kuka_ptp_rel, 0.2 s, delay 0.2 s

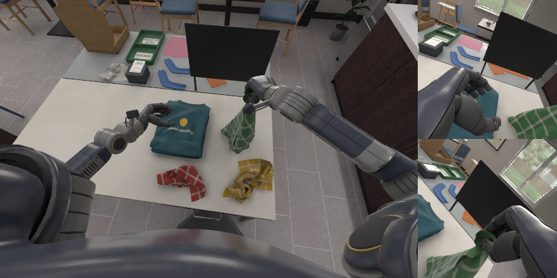R joints 48 60 -92 106 26 -51 44, 542 -76 1193, 29 13 -95, 87 38 31, 0, tips 15 46 121, 20 58 125, 4 57 124, -13 54 122, -28 56 109. L joints 103 49 -120 105 54 -16 54, 469 215 1121, 35 -74 -57, -90 -43 0, 52, tips 15 -13 124, 21 -80 126, 4 -80 125, -12 -81 122, -28 -83 110. Torso joints 840. Base. Head 8 62. Camera 97 10 1682, 46 7 -88, 14 -99 0

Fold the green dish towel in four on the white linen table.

R: PTP_REL {A1 0.20, A2 0.38, A3 0.40, A4 0.39, A5 0.66, A6 -0.08, A7 -0.33}
L: GRIP(52.6)
